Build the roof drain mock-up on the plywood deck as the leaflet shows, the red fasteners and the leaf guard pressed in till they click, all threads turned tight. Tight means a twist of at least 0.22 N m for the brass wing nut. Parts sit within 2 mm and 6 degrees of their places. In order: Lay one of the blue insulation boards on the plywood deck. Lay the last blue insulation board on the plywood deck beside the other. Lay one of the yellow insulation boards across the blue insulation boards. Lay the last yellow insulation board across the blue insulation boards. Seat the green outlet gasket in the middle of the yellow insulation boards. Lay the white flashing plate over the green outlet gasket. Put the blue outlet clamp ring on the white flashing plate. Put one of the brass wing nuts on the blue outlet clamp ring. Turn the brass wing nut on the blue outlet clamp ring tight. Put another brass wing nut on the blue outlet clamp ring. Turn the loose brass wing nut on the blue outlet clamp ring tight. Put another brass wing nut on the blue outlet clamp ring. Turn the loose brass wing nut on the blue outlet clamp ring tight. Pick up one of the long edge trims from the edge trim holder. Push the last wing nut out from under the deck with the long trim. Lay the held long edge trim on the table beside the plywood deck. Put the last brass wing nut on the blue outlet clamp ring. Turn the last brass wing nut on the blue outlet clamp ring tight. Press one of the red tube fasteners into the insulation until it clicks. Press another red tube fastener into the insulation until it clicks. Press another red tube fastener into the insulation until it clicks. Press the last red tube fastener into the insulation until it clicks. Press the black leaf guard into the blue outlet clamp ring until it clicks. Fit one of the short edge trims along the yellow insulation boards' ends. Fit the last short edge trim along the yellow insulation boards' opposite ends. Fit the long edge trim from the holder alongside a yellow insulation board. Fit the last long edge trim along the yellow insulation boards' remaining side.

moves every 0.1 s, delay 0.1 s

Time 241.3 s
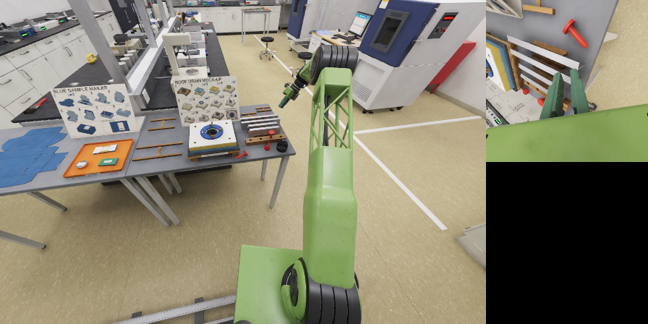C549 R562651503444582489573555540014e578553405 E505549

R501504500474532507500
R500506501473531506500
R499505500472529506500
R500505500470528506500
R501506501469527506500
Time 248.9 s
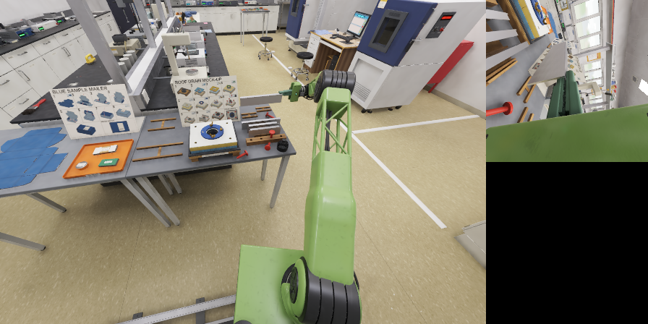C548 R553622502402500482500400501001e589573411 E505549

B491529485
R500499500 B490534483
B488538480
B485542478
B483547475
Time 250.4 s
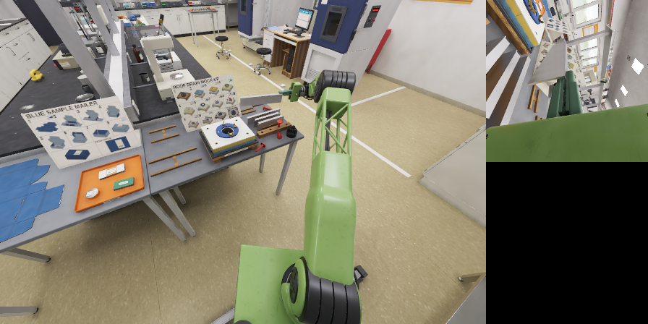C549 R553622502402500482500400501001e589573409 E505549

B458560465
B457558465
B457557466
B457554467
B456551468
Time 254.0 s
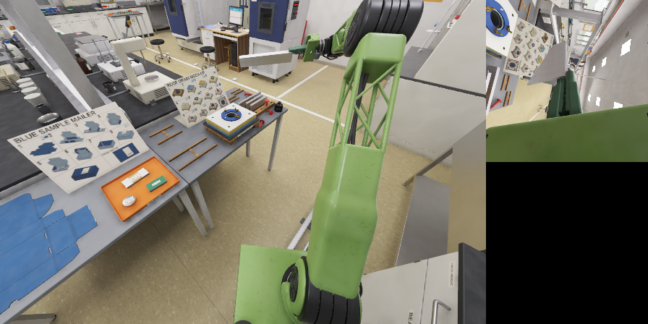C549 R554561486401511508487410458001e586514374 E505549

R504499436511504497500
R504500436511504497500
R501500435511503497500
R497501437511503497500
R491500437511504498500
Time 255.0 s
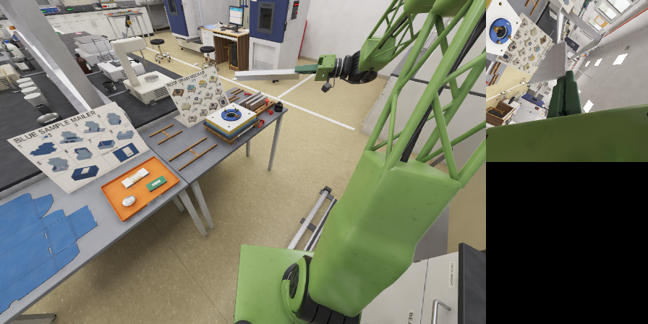C548 R544561420406513531468436430001e573475317 E505549

R483536464513504497500
R491551481512504497500
R497562495511504497500
R500566501511504497500
R501564501510505497500
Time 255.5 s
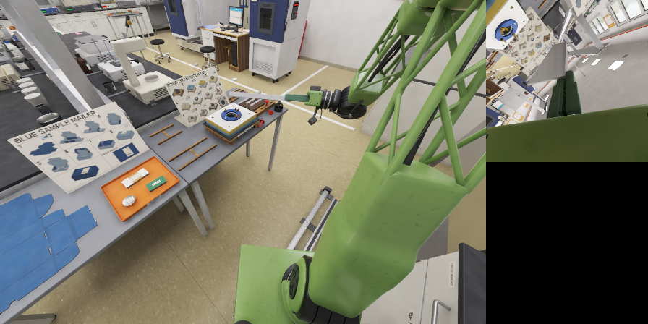C549 R538586407410511542458456421001e576481329 E505549

R501561502510505497500
R500558502510504497500
R501555502509503497500
R501553502508503498500
R501550501508504498500
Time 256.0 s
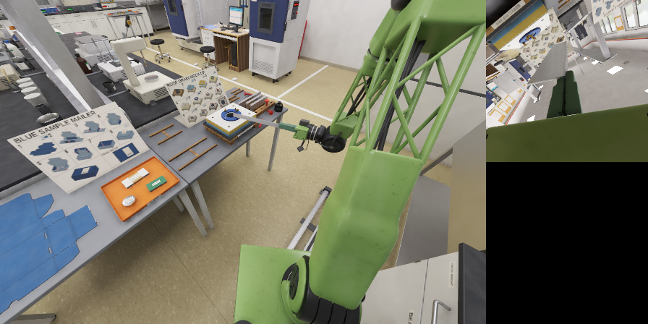C549 R538618408414507551449473418001e587502360 E505549

R500550501508504497500
R500549500508503497500
R501549502508503498500
R501548502508504498500
R501546501508504498500
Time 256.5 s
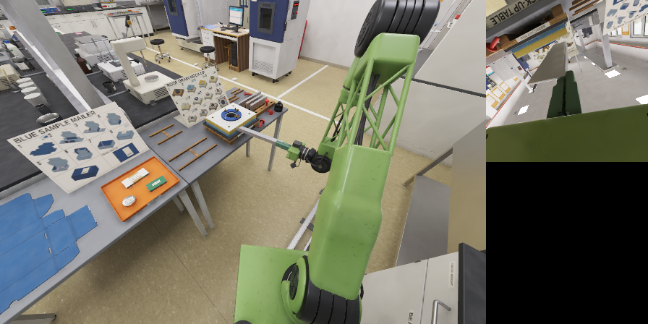C549 R538646408419503558442488419001e595532387 E505549

R500546500508503498500
R501540501507503498500
R500529501505502499500
R500516499503501499500
R500507500
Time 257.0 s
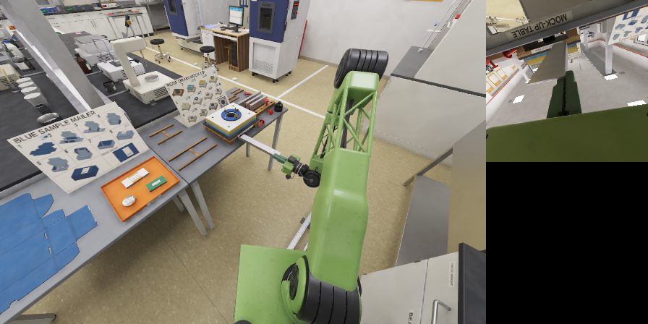C548 R539666409422499563437500422001e599557402 E505549

hold
hold
hold
hold
R500500500501500501500
hold
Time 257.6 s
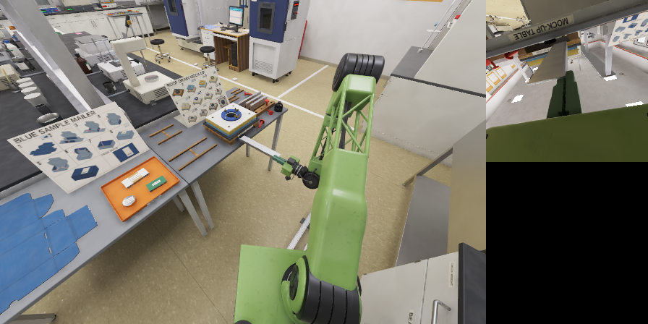C548 R539667409422499563437501422001e599557402 E505549

hold
hold
R500499500
hold
hold
R500499500
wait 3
R499509501
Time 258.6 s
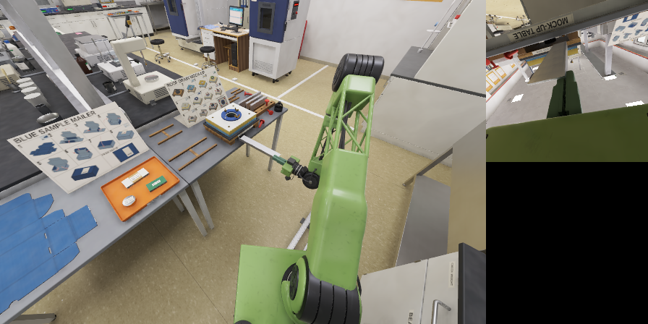C549 R539667409422499563437501422001e599557402 E505549

R497517503500501501500
R489514510
R481505515
R477501518
R477500518
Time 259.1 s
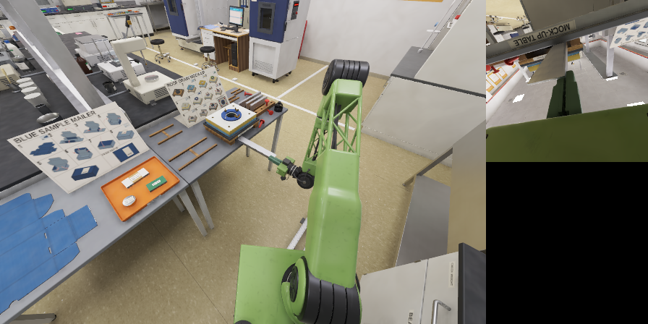C549 R532672415423499564436500423001e589562407 E505549

R477499518
R477499518
R477499519
R477499519
R477500518
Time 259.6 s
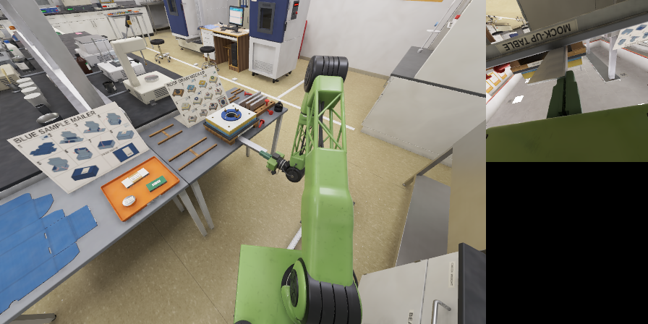C549 R519672425423499563437500423001e572560410 E505549

R477500518
R477500518
R478499518
R477500518
R477500519
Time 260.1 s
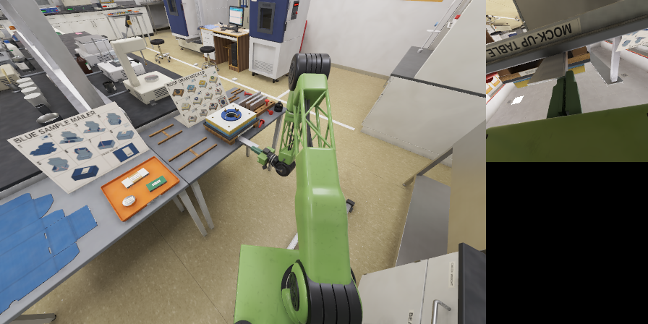C548 R507672435423499563437500423001e556558410 E505549

R477500519
R477499518
R477499518
R477500519
R477500518
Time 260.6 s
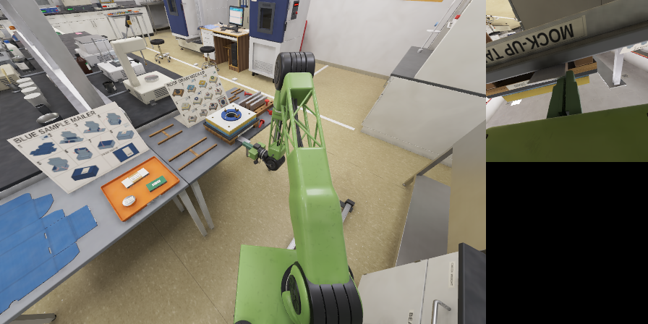C548 R494672446423499563437500423001e543557410 E505549

R478500518
R480499516
R484499513
R487499510
R490500508
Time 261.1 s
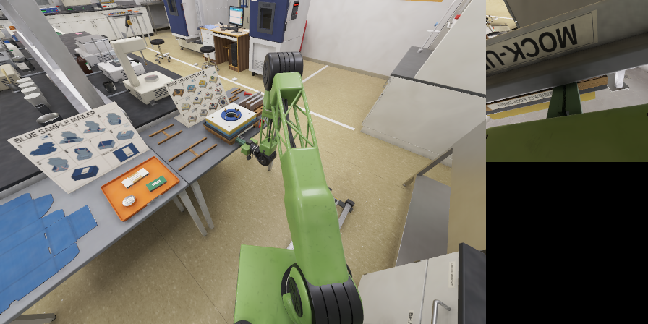C549 R484672454423499563436500423001e534557409 E505549

R492500507
R492500506
R495499504
R498499501
hold
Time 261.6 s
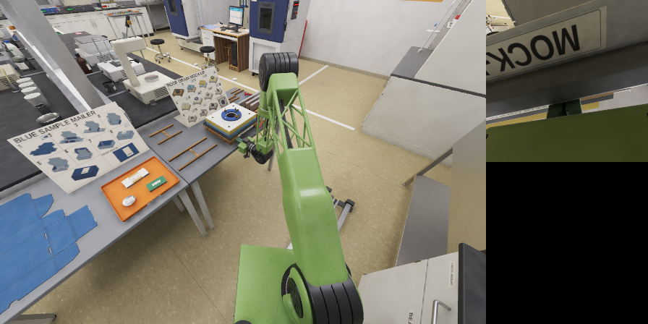C549 R481672456423499564436500423001e531557409 E505549

hold
R510500492
R521500483
R533499474
R539499469
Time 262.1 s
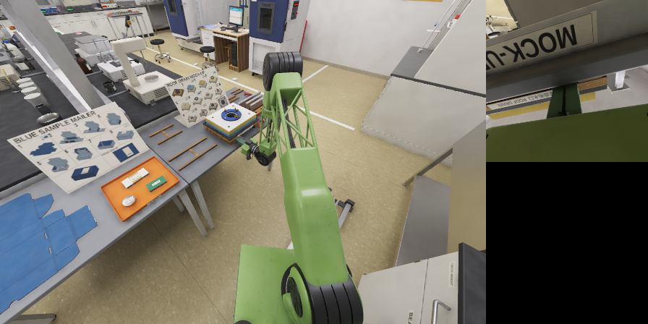C549 R489672449423499564436500423001e538557409 E505549

R543499466
R542500466
R543500466
R543500466
R543499465
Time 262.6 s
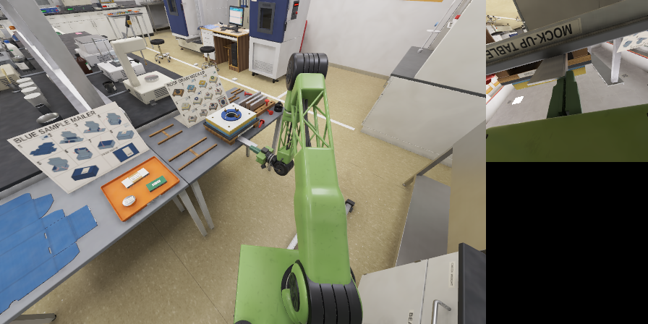C549 R512672431423499564436500423001e563559410 E505549

R543500465
R543500466
R542500467
R540499473501499501500
R537499482501497501500
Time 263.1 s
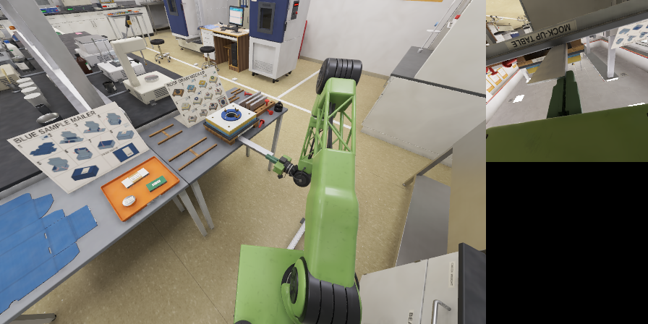C548 R535672413423499564436500423001e593562406 E505549

R532500500501493500500
R528500516501490500500
R525500525500490500500
R525499526500490500500
R524499526501490500500
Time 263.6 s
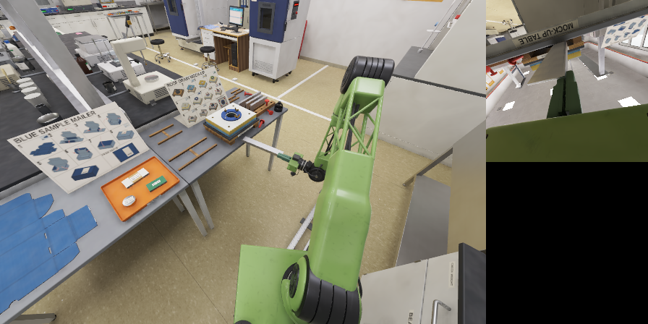C549 R550672420413499549451500413001e609557398 E505549

R523500527501490500500
R521500527500490501500
R519499527500491501500
R512499526500492501500
R503499523501493500500
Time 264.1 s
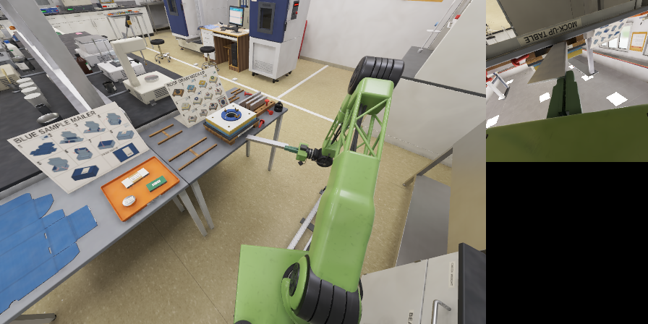C548 R560672435405499531469500405001e613558397 E505549

R488500517
R475500512500499501500
R468500509
R468500508
R468499508
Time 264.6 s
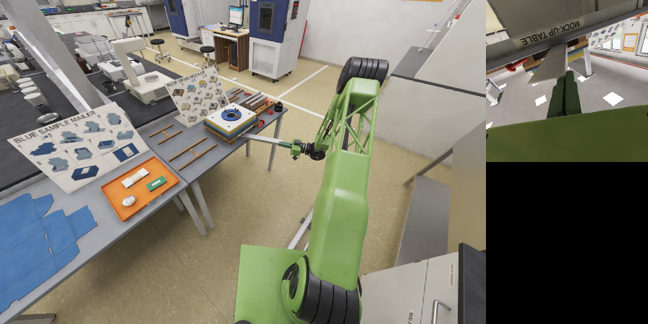C549 R548672442404499528472500404001e601559402 E505549

R468500509
R468500509
R470500508
R474500507
R480500505500500499510
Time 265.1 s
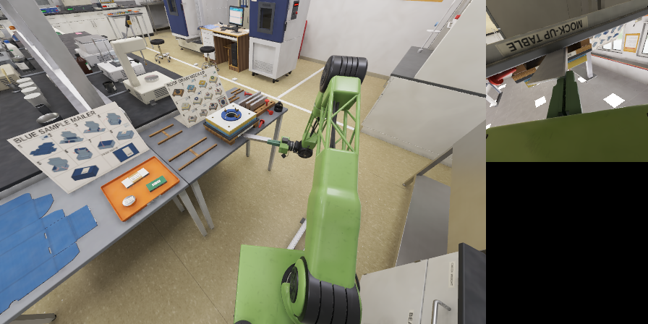C549 R532672446404499528472500404001e587559407 E505549

R490500503500500499506
hold
hold
hold
hold
hold
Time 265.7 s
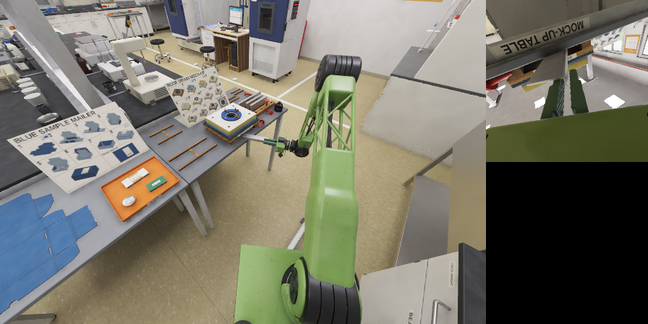C549 R529672447404500528472501404012e585559407 E505549

hold
hold
R500501500
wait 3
R502498499
R505496498
R514494496
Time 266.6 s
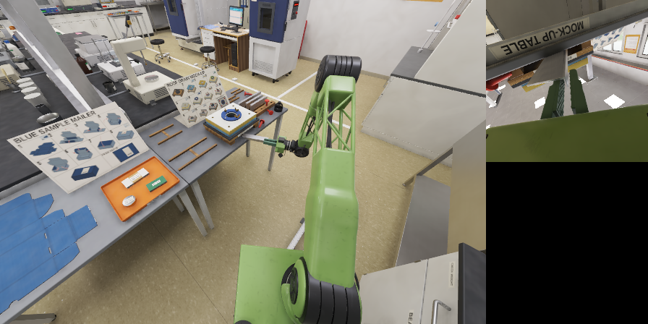C549 R530672447404500528472501404012e586558406 E505549

R521490495
R517472496
R506454498
R500444499500500500500
R500444500
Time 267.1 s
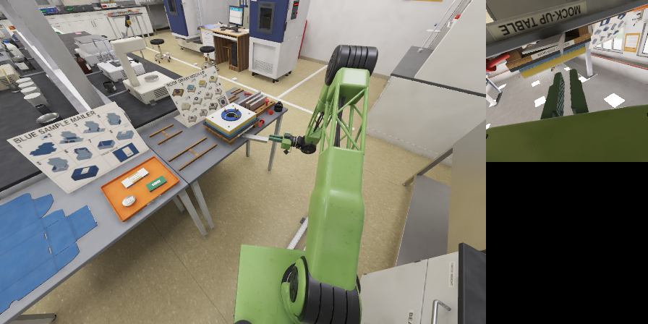C548 R536657445404500528472501404012e589543397 E505549

R500447500
R500454500
R500466500
R500477500
R500489500
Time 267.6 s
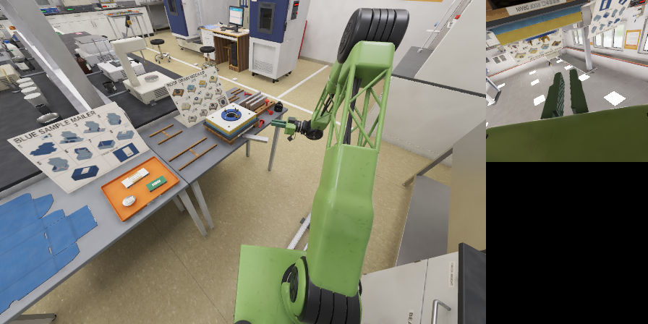C548 R536633445404500528472500404012e585525385 E505549

hold
hold
hold
B502498502
B505496505
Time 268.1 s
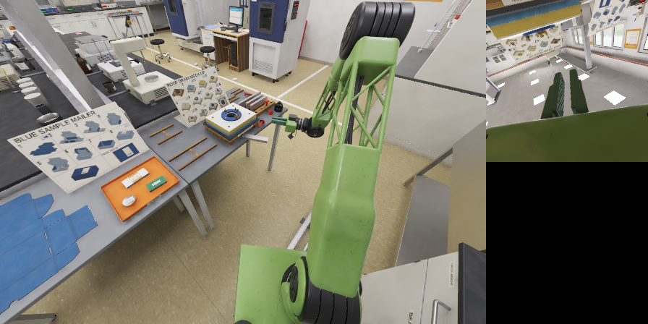C548 R536631445404500528472500404012e585525384 E505549

B509494509
B512491512
B515488516
B519485519
B522482522
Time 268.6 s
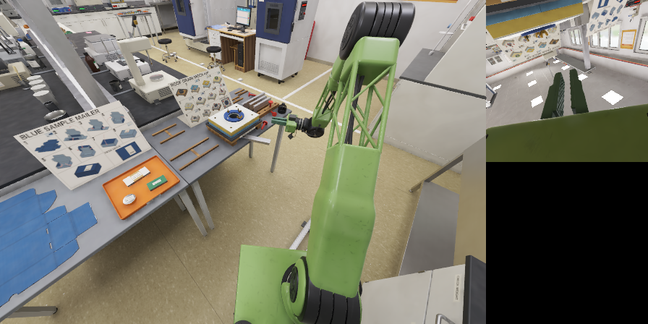C548 R536631445404500528472500404012e585525384 E505549

B525479525
B528477529
B531473532
B533469535
R501499500 B535465537
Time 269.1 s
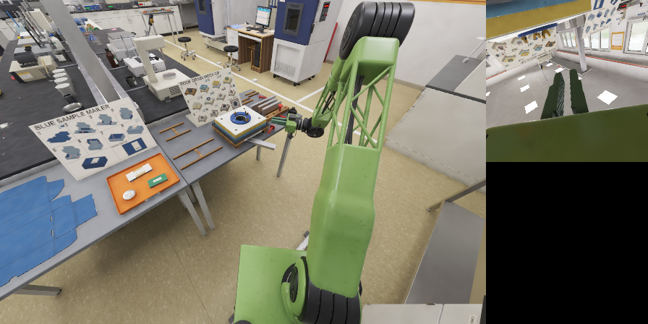C548 R536631445404500528472500404012e585525384 E505549

B537462540
B538458542
B539454544
B540451545
B540447547
